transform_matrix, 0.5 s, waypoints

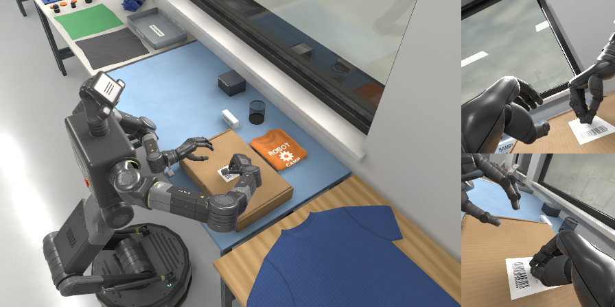R 466 -160 96, -11 43 -89, 51 80 32, 0, tips 15 41 124, 21 51 126, 4 50 125, -12 51 122, -27 53 109. L 401 -76 156, 81 -25 -53, -56 -7 -83, 33, tips 15 -23 124, 21 -71 125, 4 -71 125, -12 -71 122, -27 -73 109. Base. Camera -129 -1085 1385, 36 57 -74, 85 -53 1
right matrix: -0.855 0.507 -0.110 0.466 0.418 0.799 0.433 -0.160 0.307 0.324 -0.895 0.096; gripper: 0.000; thumb: 0.015 0.041 0.124; index: 0.021 0.051 0.126; middle: 0.004 0.050 0.125; ring: -0.012 0.051 0.122; little: -0.027 0.053 0.109
left matrix: -0.170 -0.556 0.814 0.401 -0.966 -0.069 -0.249 -0.076 0.194 -0.829 -0.525 0.156; gripper: 0.033; thumb: 0.015 -0.023 0.124; index: 0.021 -0.071 0.125; middle: 0.004 -0.071 0.125; ring: -0.012 -0.071 0.122; little: -0.027 -0.073 0.109
base: 0.000 0.000 0.000

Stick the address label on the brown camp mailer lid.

right matrix: -0.854 0.507 -0.112 0.465 0.417 0.799 0.433 -0.160 0.309 0.323 -0.894 0.093; thumb: 0.016 0.044 0.123; index: 0.021 0.048 0.125; middle: 0.004 0.049 0.125; ring: -0.012 0.052 0.122; little: -0.027 0.054 0.109
left matrix: -0.195 -0.582 0.790 0.447 -0.960 -0.054 -0.276 0.001 0.203 -0.812 -0.548 0.186; gripper: 0.047; thumb: 0.015 -0.014 0.124; index: 0.021 -0.079 0.125; middle: 0.004 -0.079 0.125; ring: -0.012 -0.079 0.122; little: -0.027 -0.082 0.109
